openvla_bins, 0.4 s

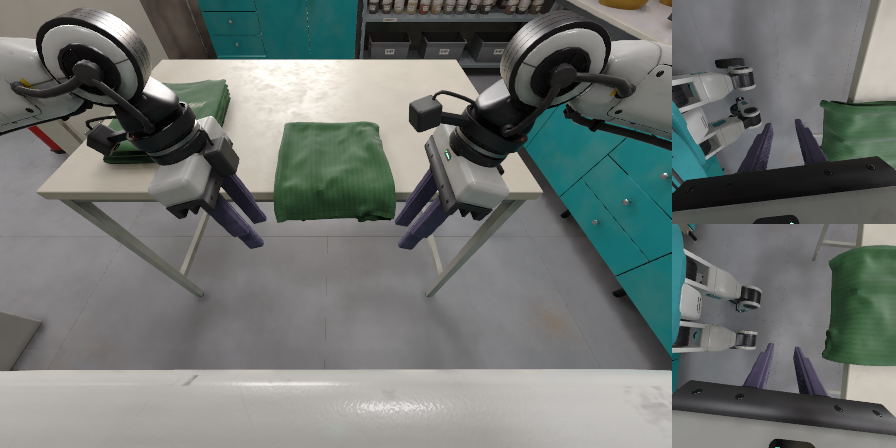R 118 11 408, -25 59 77, 3 -79 61, 36. L -136 8 409, 25 58 78, -9 -79 61, 41. Base. Head 0 55. Camera 1225, 0 -58 -82

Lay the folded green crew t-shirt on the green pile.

146 126 130 115 110 169 82 112 127 130 113 147 88 82 128 128 128 128 128
